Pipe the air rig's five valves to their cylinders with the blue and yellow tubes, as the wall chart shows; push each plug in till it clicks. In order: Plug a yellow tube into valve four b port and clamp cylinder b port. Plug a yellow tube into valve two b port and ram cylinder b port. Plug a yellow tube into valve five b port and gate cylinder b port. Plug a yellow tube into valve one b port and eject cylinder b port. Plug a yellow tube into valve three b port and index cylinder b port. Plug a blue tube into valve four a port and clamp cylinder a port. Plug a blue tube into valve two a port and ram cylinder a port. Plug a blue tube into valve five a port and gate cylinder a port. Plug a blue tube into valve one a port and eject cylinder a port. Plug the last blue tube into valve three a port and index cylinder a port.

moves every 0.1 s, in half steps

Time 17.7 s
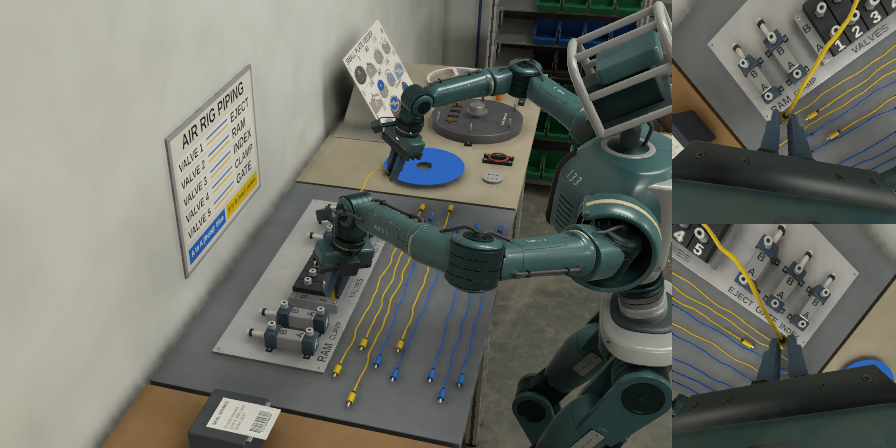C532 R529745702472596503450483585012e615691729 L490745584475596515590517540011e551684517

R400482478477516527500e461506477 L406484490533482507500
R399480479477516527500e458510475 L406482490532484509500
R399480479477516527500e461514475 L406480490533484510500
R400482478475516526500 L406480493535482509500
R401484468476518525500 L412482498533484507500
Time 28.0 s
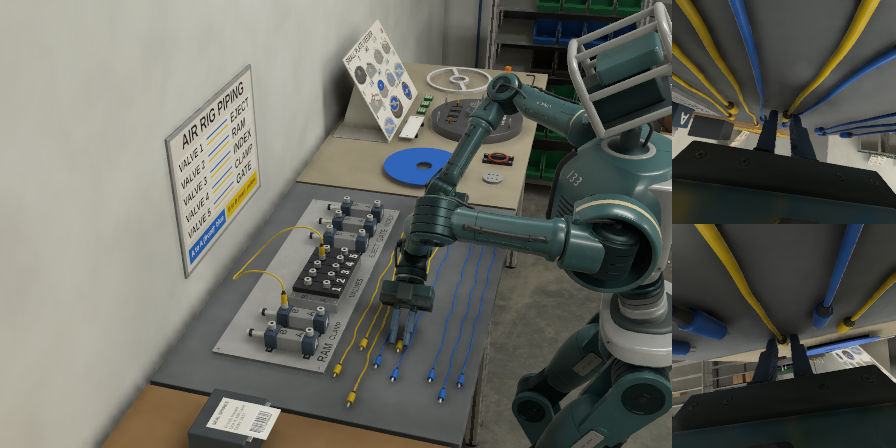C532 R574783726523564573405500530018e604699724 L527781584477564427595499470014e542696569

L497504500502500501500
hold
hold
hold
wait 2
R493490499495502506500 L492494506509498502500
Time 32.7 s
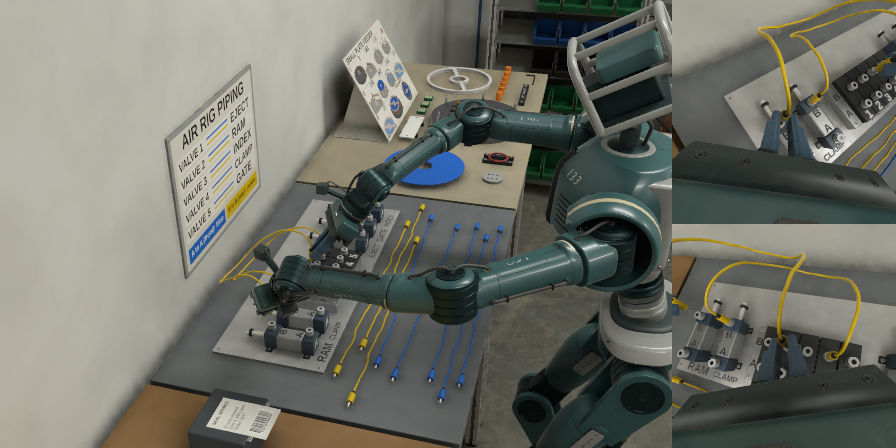C532 R482760635436577492488500599012e576699682 L460758589471576557589500545011e544707527

R500508500 L500508500
hold
hold
hold
hold
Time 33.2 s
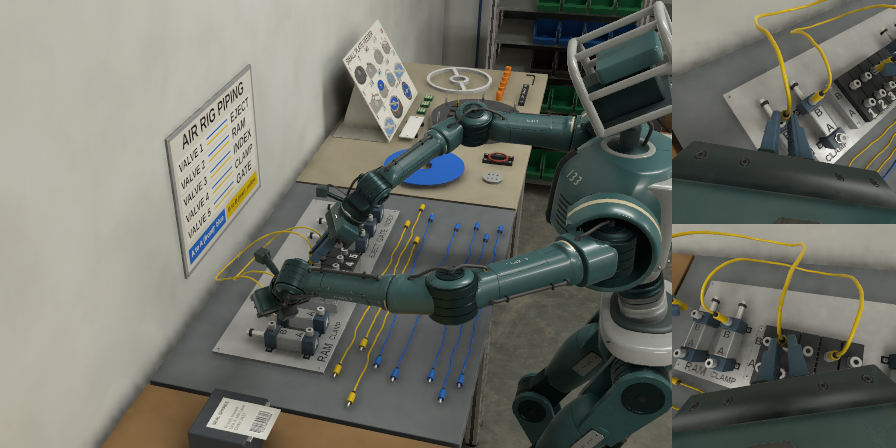C532 R482761635436577492488500599012e576700682 L460759589471576557589500546011e544707527

hold
hold
hold
hold
hold
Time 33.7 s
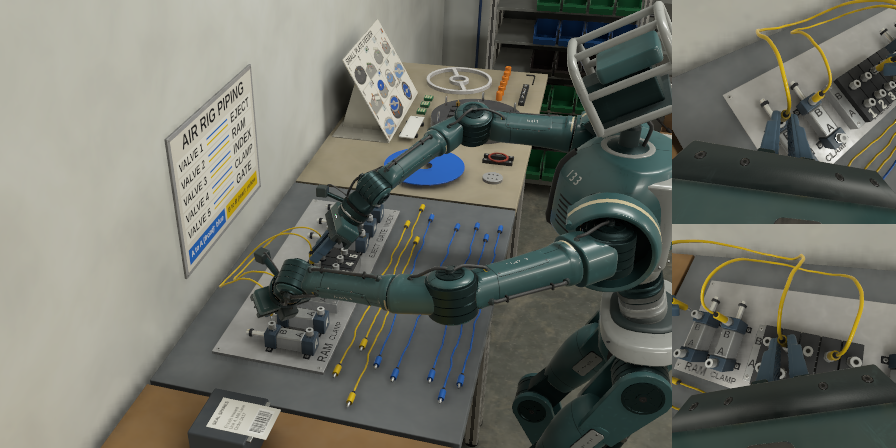C532 R482761635436577492488500599012e576700682 L460759589471576557589500546011e544707527

R502506501500500503500 L503506497
R502514501 L504510495
R500514500 L503512497
R500510500 L498510499
R500512500 L500512500
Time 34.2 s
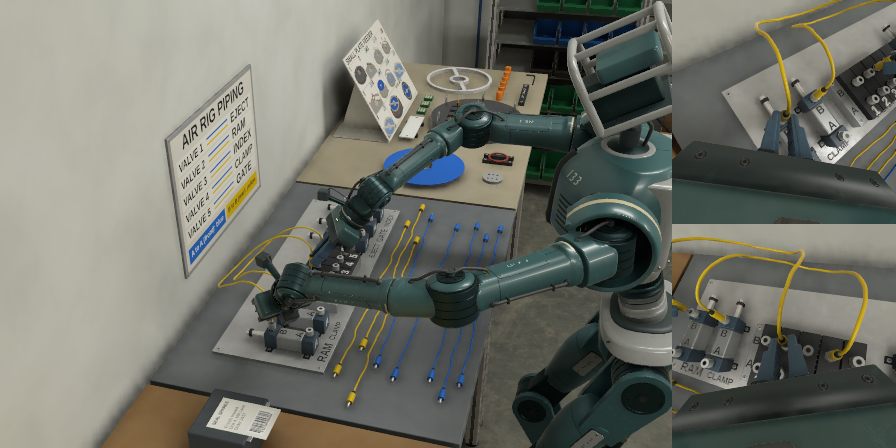C532 R482763635436576492488500599012e576701682 L460762588471576557589500546011e544708526

R500516500 L502516501
R500524500 L503524500
R500532500 L503532500
R503536500 L503538500
R503540500 L503540500
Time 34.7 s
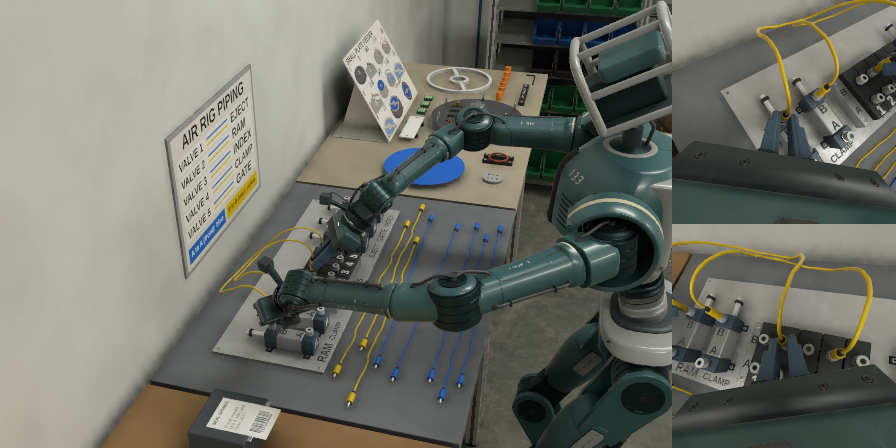C532 R482766635434574492488500599012e576703682 L460764588469575558589501546011e545711526

R501540498501500496500 L503542500
R503538500 L504536498
L503538500
R503536500 L503536500
R502528501 L503528500
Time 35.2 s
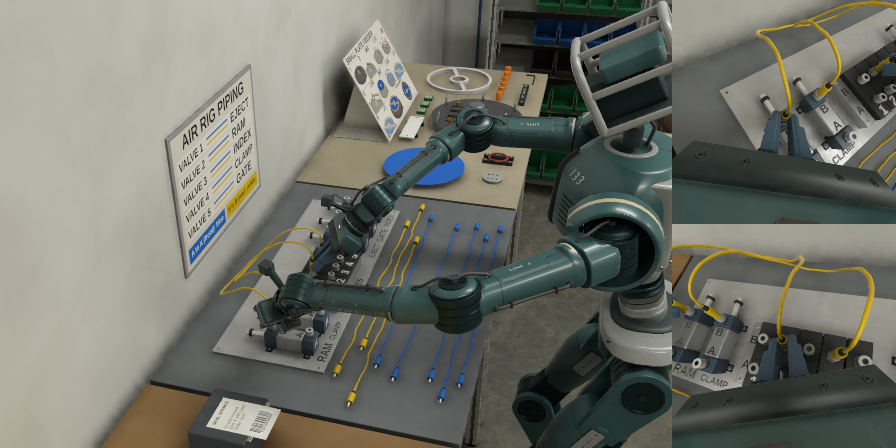C532 R482766635432573492488500599012e576704682 L460765588468574559589501546011e545712526

R502520501e497496495 L503520500
R502518501e497496492 L503518500
Re498502493
hold
hold
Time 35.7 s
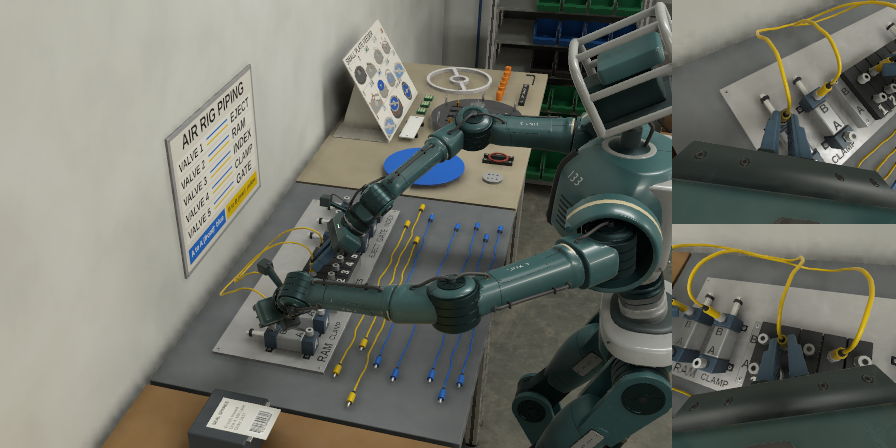C532 R482766635433574492487500599012e576703682 L460765588469575558589501546011e545711526

R502510501500500494510 L501510498497500495510
R502506501500500494507 L501504498497500495507
R498496499
R503490500501500498500 L503490500497502500500
R510480501505496494500 L507480492493504499500
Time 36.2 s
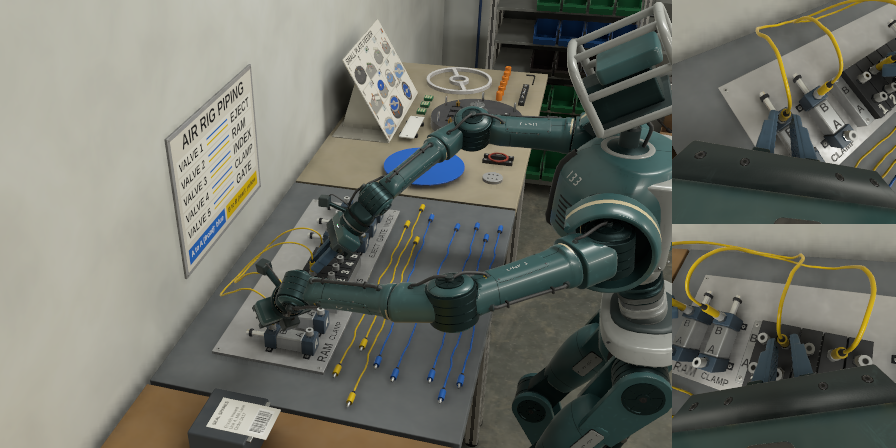C532 R483766635435576492487500599019e576702682 L461765588471577557589500546018e545711526

R517464504510492488500 L507464485486506498500
R529448509516488482500 L512448476477508499500
R538444514520484477500 L520446470470510498500
R543458521522482474500 L526458470467512495500e500448500
R545474528523482473500 L528474471467514495500e499452504
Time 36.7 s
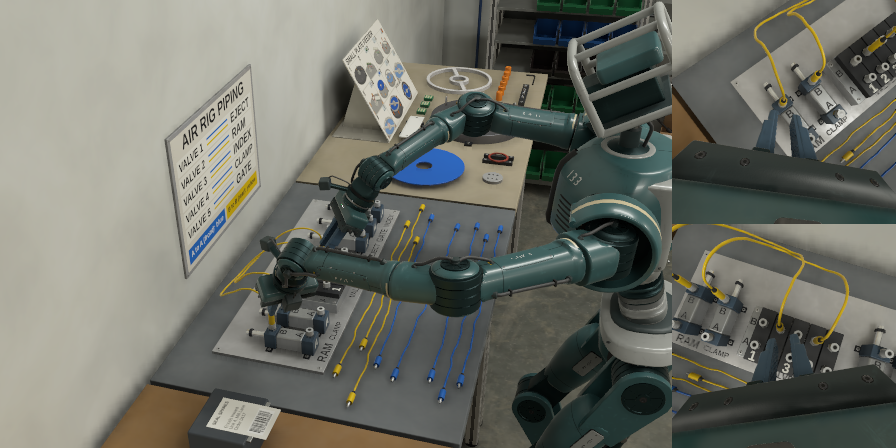C532 R490755638450586497475489596019e577693684 L465753582476588542592507538018e545700525

R545490533522482471500 L528490471467514495500
R547500535522482471500 L530498471466514497500
R545502536523482473500 L530500471464514496500
R545502536523482473500 L529500469464512496500
R546502539523482473500e504482498 L529502472467512495500
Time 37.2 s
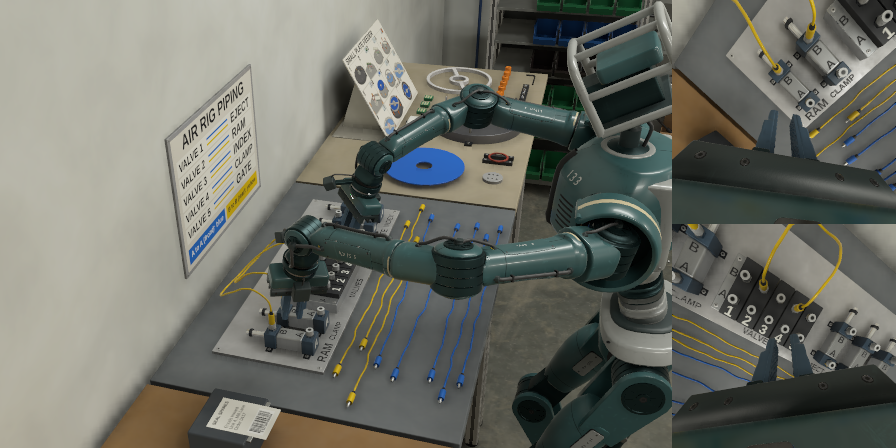C532 R503754647472596509455479587019e578690685 L472752574482597515596514523018e545692525

R546502539522482474500e503484500 L529502472467514495500
R544500538523482473500 L529500472466514497500
R546500539523482473500 L529498472466512497500
R546498539523482473500 L529498472467512495500
R546498539523482473500 L528498471467514495500e502476510
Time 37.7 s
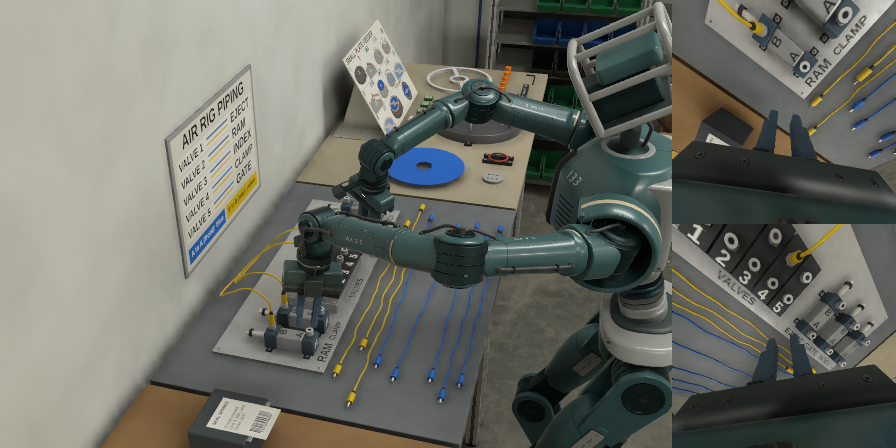C532 R515754658493596526436476573019e579687686 L480752566485598486598516507018e546688526

R543498539523482473500 L528496471466514497500e501476511
R544498538523482473500 L529496472464512496500
R544498538522482474500 L529498472467512495500
R544500541522482474500 L530500471467514495500
R546510545523482473500e502494501 L532508469467514495500
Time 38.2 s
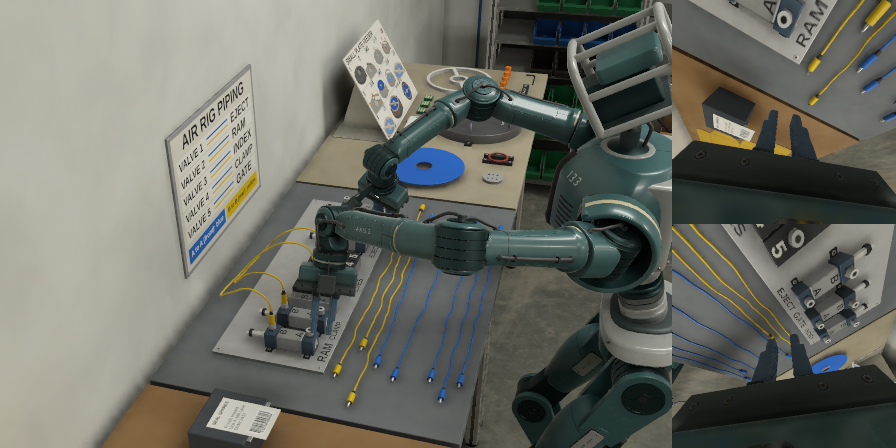C532 R527753668510588546419480556019e580685686 L487751558484590459599513490018e546683528

R549520544523482473500 L532520469466512497500e496508505
R552534547523482473500 L534536466466512497500e494520500
R554546551523482473500 L537548466464512496500e493526502
R555556552522484474500 L539554467467512495500
R553560548521484476500 L537558469470512495500
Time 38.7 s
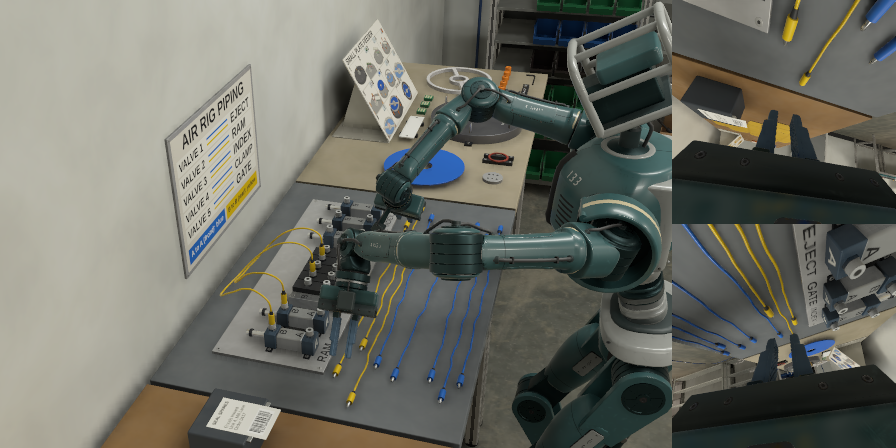C532 R541763681521573565408492538019e580688689 L496761550480574435597505476018e545688529

R543558539517488480500 L531558474476510498500e490542505
R529554528512492486500 L521556481483506498500e492546503
R514546515507496492500 L512548489
R506536505 L504536495496502499500
R502520501 L501520498
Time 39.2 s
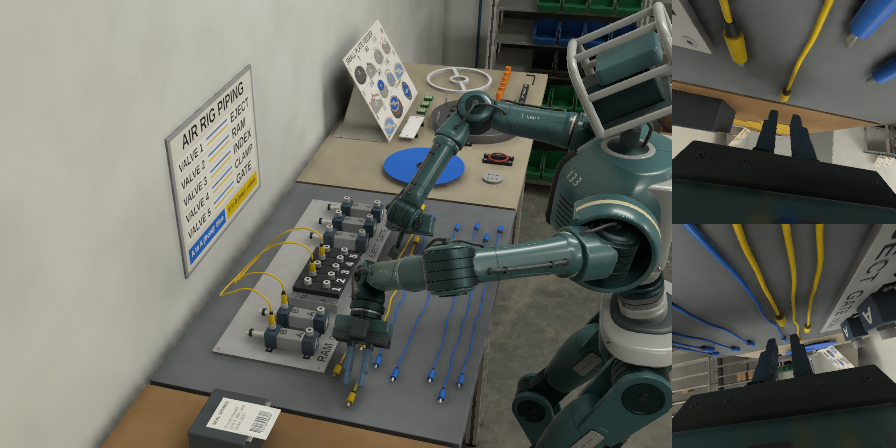C532 R548776687524564573405500531019e579696689 L501774545478564427596500471018e543697530

L500506500500500500500
L500500500
hold
R500502500
hold
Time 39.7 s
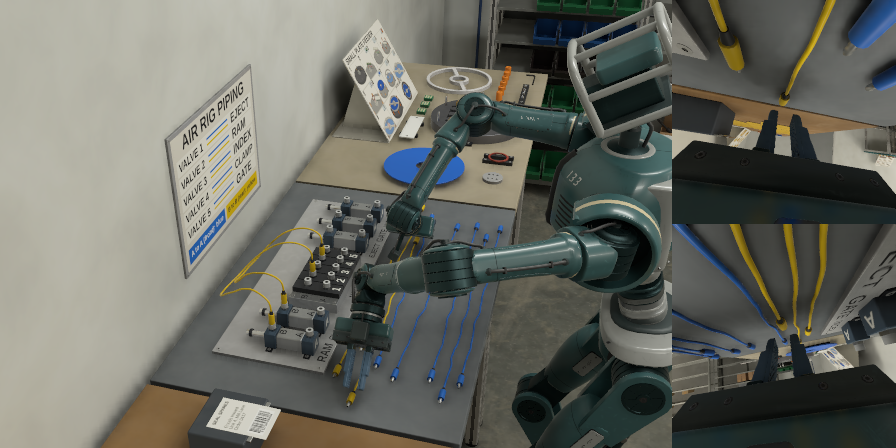C532 R548777687524564573405499531019e579697689 L501775545478564427596500471018e543697531

hold
hold
R499510502500498500500 L494510500
R497520500498496499500 L492522501500502500500
R497526500 L493526502
R497522500500498500500 L496524502e499520502
